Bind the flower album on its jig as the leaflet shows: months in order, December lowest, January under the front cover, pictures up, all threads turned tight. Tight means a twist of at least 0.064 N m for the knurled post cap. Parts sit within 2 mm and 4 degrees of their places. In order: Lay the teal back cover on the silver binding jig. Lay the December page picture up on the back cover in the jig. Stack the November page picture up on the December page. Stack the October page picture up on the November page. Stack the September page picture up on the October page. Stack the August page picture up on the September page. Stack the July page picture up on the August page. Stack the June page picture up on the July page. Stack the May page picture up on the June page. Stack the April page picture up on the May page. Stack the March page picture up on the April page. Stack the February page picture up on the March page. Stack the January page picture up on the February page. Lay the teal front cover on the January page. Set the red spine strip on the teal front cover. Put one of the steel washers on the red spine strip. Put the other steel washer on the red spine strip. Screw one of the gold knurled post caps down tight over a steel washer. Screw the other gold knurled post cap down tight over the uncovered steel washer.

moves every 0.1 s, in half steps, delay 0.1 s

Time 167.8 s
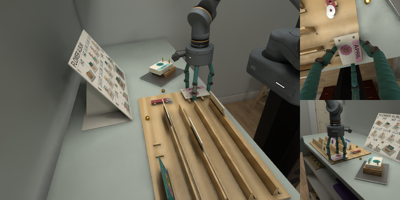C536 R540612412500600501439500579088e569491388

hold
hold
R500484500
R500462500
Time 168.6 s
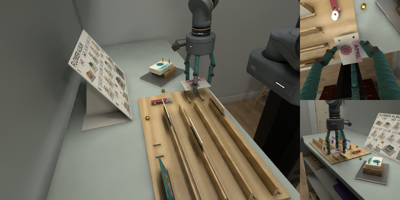C536 R540597412499600501439499579087e576483381

R502438500
R500458500
R498478500
hold
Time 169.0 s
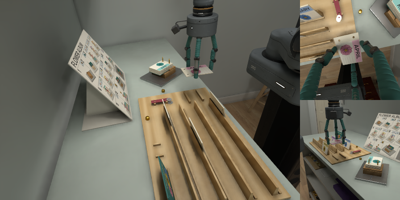C536 R540585412500600501439499579087e580480378

hold
hold
R495500509500480500500
R487500520500456500500
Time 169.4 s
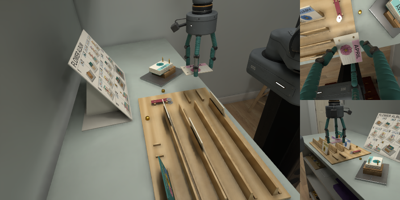C536 R540584412500600501437500578087e579480379

R478500531500438500500
R475500538500426500500
R473500540500420500500e479518527
R473500540500416502500
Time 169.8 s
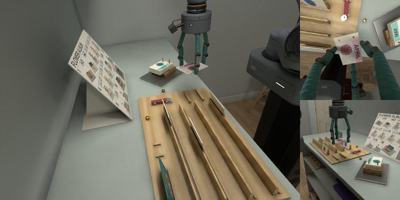C536 R536584418500600500411500545087e575481382

R475500540500416502500
R471500540500418502500
R471500538502418500500
R473500538500416500500
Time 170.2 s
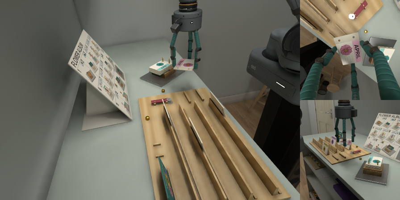C536 R530585427500600500401500484087e569485389

R475500540500416500500
R473500540500418500500
R473500540500418502500
R473500538500418502500
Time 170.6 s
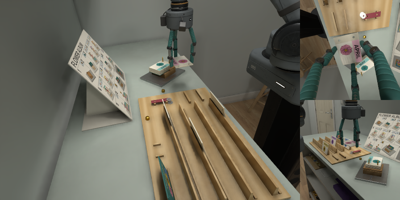C536 R524584436500600500436500423087e561488397

R473500538500416500500
R473500540502416500500
R473500540502418502500
R473500540500418502500e476516531
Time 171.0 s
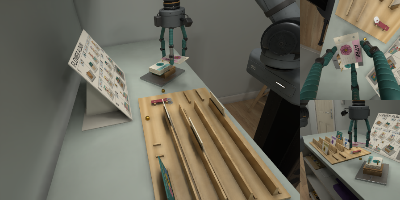C536 R519585444501600500486500401087e556490402

R473500540500416500500e474518532
R473500540500416500500e476518531
R473500538500418502500e476514533
R473500538500418502500
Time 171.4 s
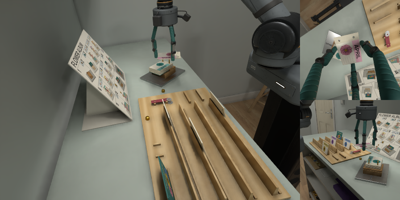C536 R513584453501600500547499412087e550494409

R473500540502418502500
R475504540502420500500
R480522531500436500500
R485542520500456502500
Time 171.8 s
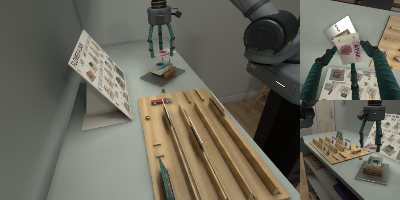C536 R507585461501600500590499456087e545496417

R491544509500478502500
R498534502
R500518500
hold
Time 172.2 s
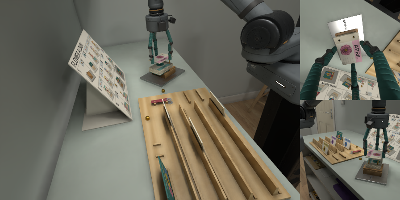C536 R505593464500600500597500475087e542500421

hold
hold
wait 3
R498504498502498500500
R498508498
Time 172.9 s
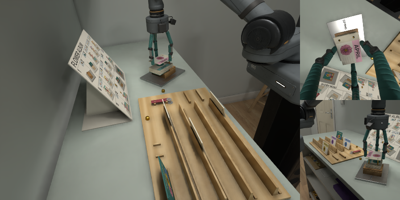C536 R505594464500600500597500475087e542501421

R498514498
R500518500
R500524502
R500526500500502500500
